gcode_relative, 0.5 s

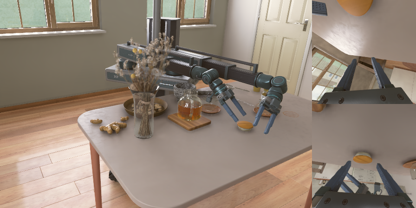R 433 636 52, 22 71 -67, -96 29 -1, 80. L 565 734 78, 81 -20 -56, -16 84 -53, 46. Camera 1654 698 584, -86 -35 -38, -38 92 2

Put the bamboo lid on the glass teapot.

T1 G91 G1 X11.8 Y23.7 Z-17.8 A-5.9 B1.8 C0.3 S80.0
